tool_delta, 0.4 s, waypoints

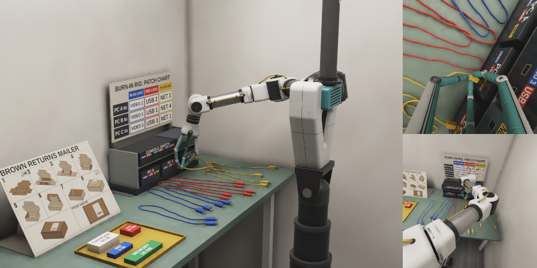R -87 723 2258, -23 97 -4, -84 -17 52, 8, tips 0 -9 199, 15 3 202, -6 5 200. Base. Camera 781, 0 25 97, 100 0 0

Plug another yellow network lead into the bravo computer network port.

R500503500498500500498t500508497i475491490m521495491 B500500500
